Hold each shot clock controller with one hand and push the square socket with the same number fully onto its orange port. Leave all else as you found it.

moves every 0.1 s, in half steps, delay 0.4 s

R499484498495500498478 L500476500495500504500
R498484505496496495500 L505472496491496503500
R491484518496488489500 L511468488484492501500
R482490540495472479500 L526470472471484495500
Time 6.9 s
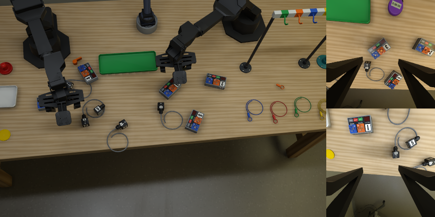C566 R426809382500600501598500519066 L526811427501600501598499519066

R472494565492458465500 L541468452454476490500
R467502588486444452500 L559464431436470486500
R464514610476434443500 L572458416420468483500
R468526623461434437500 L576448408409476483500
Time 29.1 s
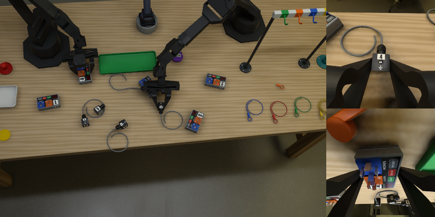C566 R432850442509592462599497514054 L514848405498575434400494497027

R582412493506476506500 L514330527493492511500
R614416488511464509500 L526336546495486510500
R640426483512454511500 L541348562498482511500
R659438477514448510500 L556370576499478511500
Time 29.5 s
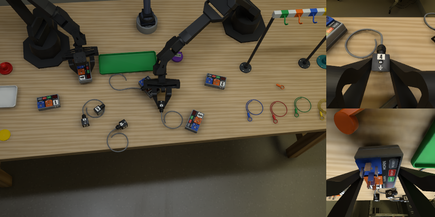C566 R433844442509592462599497516054 L514842405498575434400495496027

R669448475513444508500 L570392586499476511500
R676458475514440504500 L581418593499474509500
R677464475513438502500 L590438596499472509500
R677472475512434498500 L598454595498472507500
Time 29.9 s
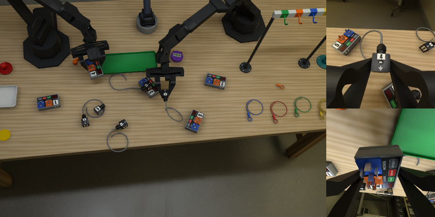C566 R448832440510594469594501534054 L518825411502575434401494490027

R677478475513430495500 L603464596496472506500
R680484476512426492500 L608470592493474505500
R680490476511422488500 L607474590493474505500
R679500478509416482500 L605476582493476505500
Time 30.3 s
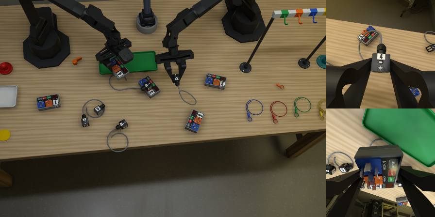C566 R474826437514597480577502564054 L530817424510577437403493475027

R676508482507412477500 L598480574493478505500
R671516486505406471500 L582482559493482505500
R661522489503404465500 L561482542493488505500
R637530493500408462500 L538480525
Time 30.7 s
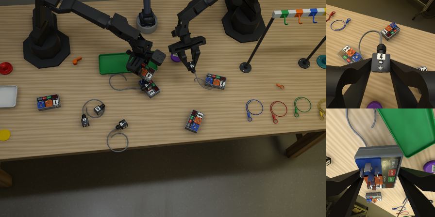C566 R501824434521598494545496589054 L546817439520577440409493460027

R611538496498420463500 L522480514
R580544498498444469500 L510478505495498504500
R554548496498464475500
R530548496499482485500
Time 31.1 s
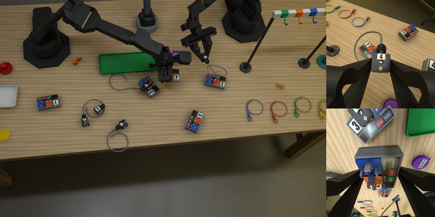C566 R528828432532594511492490599054 L559818449527576441414492450027

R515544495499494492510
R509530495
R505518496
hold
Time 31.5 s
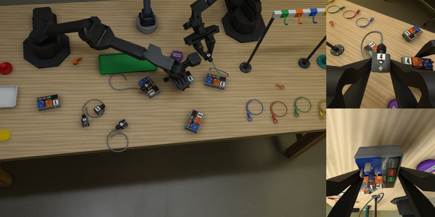C566 R541838432539589525455495589054 L562818450528576441414492449027

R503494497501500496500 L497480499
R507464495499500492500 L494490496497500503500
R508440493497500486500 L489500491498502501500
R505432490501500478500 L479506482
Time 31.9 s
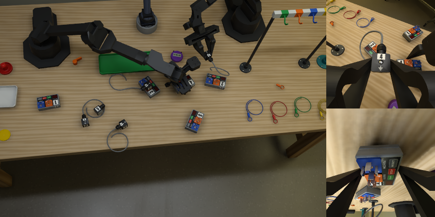C566 R543846432540588526452496588064 L562818451528576441414492449027

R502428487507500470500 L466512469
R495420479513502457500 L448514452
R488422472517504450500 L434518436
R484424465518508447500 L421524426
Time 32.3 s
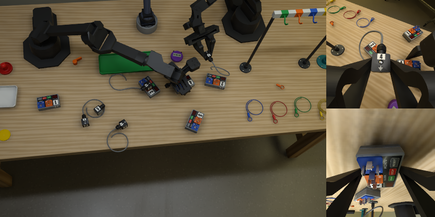C566 R543847432540588526452496588064 L562818450528576441414492449027

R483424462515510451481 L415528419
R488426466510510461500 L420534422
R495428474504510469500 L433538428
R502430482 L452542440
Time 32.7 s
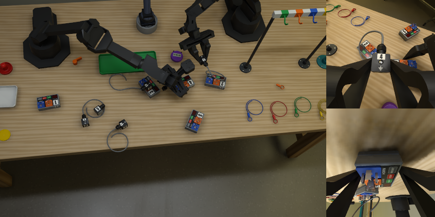C566 R541847431551579534450495586064 L556821445528576442414493449027

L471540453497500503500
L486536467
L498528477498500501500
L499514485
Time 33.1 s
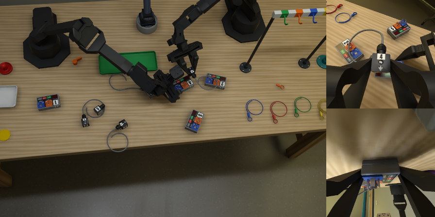C566 R537845427565566538452496588055 L544828434529576442414493449027

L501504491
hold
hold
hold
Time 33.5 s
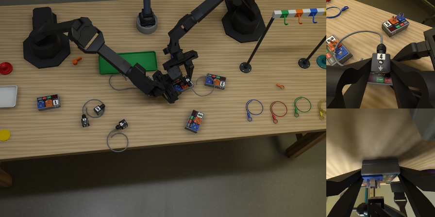C566 R537845427567564538454496589055 L541835429529576442414493449027

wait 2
R510440492496502489510
R512444492496502489509
R509442490 L498492494
R509438490495502491500 L498490494497502503500
R506436487493504492500 L494484494497504503500
R504434486493506492500 L492478494495506504500
R503432484493506492500 L492472494496506506500
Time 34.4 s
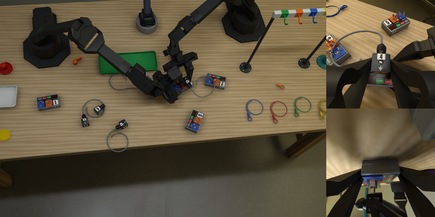C566 R537845427567564538454496589055 L541837429529576442414494449027

R501434485493506492500 L490468495494508506500
R502438487495506491500
R504440488
L492464496
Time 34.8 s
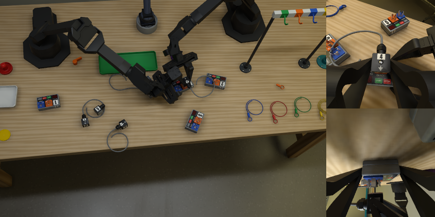C566 R537845426567565537455496589064 L541837429528576441414494450027

R507438491494502489482
hold
hold
hold
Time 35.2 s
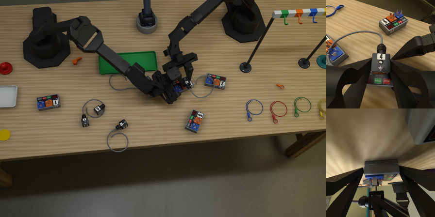C566 R536845425567565535457496590064 L541837428527576441412493452027

hold
hold
hold
hold
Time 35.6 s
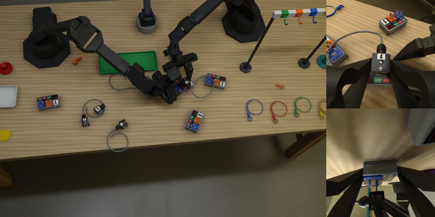C566 R536845425567565535457496590054 L541837429527576441412493452027

L495478498497500503500
L495490498498498501500
L497496497500496500500
L496498495
L494500494
L495498493498498501500
L495498493
L495496493
L495494493
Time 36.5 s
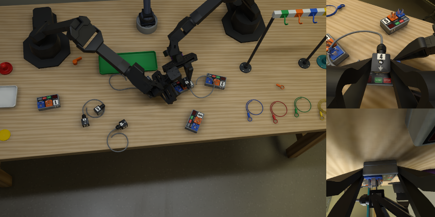C566 R536845425567565535457496590054 L541838429528576442413495451027

L495494493
L497502497
L497510499501500502500
L499518503504500499500
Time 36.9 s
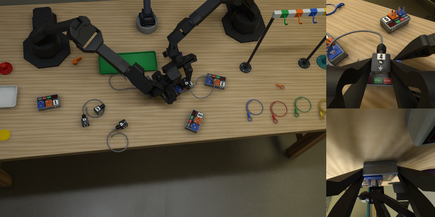C566 R536845425567565535457496590054 L541839428529576442413495451027

L499524504
L500524506506500498500
hold
hold
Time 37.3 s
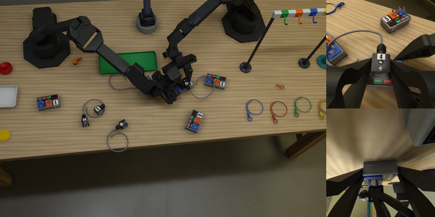C566 R536845425567565535457496590054 L541840428529576442413495450027

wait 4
L497494499501500502500
L494474496496500506515
L494468494
hold
hold
L490464495
